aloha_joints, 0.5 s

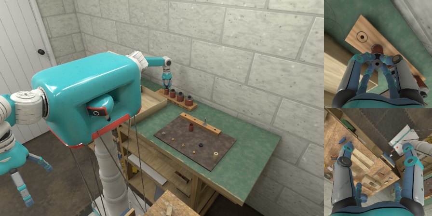R joints 85 105 -59 127 115 -101 -43, 298 -379 454, 1 -9 -100, 2 100 -9, 126, tips 0 -73 123, 72 0 123, 0 72 123, -72 0 123. L joints -61 37 56 79 72 -79 -162, -160 742 105, 1 0 -100, 5 100 0, 19, tips 0 14 123, 17 0 123, 0 -18 123, -16 0 123. Torso joints 625. Base. Camera 775 -360 901, -55 61 -58, 75 66 -1
[-1.067, 0.651, 0.972, 1.383, 1.256, -1.377, -2.821, 0.15, 0.000, 0.014, 0.123, 0.017, 0.000, 0.123, 0.000, -0.018, 0.123, -0.016, 0.000, 0.123, 1.481, 1.825, -1.029, 2.222, 2.016, -1.762, -0.757, 1.00, 0.000, -0.073, 0.123, 0.072, 0.000, 0.123, 0.000, 0.072, 0.123, -0.072, 0.000, 0.123, 0.625, 0.000, 0.000, 0.000]

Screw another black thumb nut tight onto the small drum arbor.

[-1.066, 0.644, 0.976, 1.390, 1.251, -1.381, -2.763, 0.19, 0.000, 0.018, 0.123, 0.020, 0.000, 0.123, 0.000, -0.021, 0.123, -0.019, 0.000, 0.123, 1.480, 1.825, -1.030, 2.222, 2.016, -1.761, -0.757, 1.00, 0.000, -0.073, 0.123, 0.072, 0.000, 0.123, 0.000, 0.072, 0.123, -0.072, 0.000, 0.123, 0.625, 0.000, 0.000, 0.000]
